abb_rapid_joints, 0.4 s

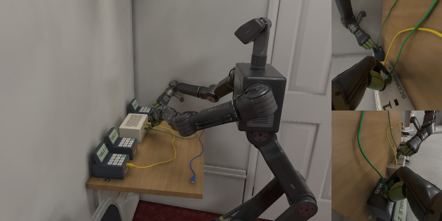R joints 30 46 2 52 90 -82 -141, 541 -487 51, 70 3 -71, -7 100 -2, 4, tips 16 34 124, 15 63 126, 7 43 72, -10 40 64, -21 40 58. L joints 64 -10 -90 59 40 -29 -27, 541 -246 53, 69 -10 -72, 15 99 0, 1, tips 16 -38 124, 16 -61 125, 7 -45 64, -10 -43 57, -22 -41 51. Torso joints 435. Base. Camera 297 1283 757, 9 -93 -36, -99 -10 1
T_ROB_R: MoveAbsJ [30.0,45.7,2.0,51.5,90.4,-81.6,-141.3], vmax, fine, tool0;
T_ROB_R: g_MoveTo 3.9;
T_ROB_R: Set_thumb [15.7,34.0,124.4];
T_ROB_R: Set_index [15.1,62.9,126.1];
T_ROB_R: Set_middle [6.6,43.0,71.9];
T_ROB_R: Set_ring [-9.5,40.1,63.7];
T_ROB_R: Set_little [-21.5,39.7,57.5];
T_ROB_L: MoveAbsJ [64.0,-10.0,-89.6,58.8,39.8,-29.2,-27.2], vmax, fine, tool0;
T_ROB_L: g_MoveTo 0.6;
T_ROB_L: Set_thumb [16.2,-37.6,123.5];
T_ROB_L: Set_index [15.6,-61.4,125.4];
T_ROB_L: Set_middle [6.9,-45.0,63.6];
T_ROB_L: Set_ring [-10.2,-42.6,56.6];
T_ROB_L: Set_little [-21.7,-41.3,51.3];
Set_torso [435.2];
Set_base [0.0,0.0,0.0];

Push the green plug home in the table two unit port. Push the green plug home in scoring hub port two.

T_ROB_R: MoveAbsJ [30.5,45.6,1.8,50.9,90.2,-81.6,-141.5], vmax, fine, tool0;
T_ROB_R: g_MoveTo 1.4;
T_ROB_R: Set_thumb [15.9,35.9,124.1];
T_ROB_R: Set_index [15.3,60.1,125.2];
T_ROB_R: Set_middle [6.5,43.2,71.6];
T_ROB_R: Set_ring [-9.5,40.1,64.7];
T_ROB_R: Set_little [-21.5,39.7,58.5];
T_ROB_L: MoveAbsJ [66.6,-9.8,-92.6,55.0,52.6,-24.2,-37.6], vmax, fine, tool0;
T_ROB_L: g_MoveTo 0.0;
T_ROB_L: Set_thumb [21.9,-77.3,100.2];
T_ROB_L: Set_index [25.3,-18.0,98.1];
T_ROB_L: Set_middle [6.9,-45.0,62.7];
T_ROB_L: Set_ring [-10.3,-43.5,56.0];
T_ROB_L: Set_little [-21.3,-41.4,50.8];
Set_base [0.1,0.0,0.0];
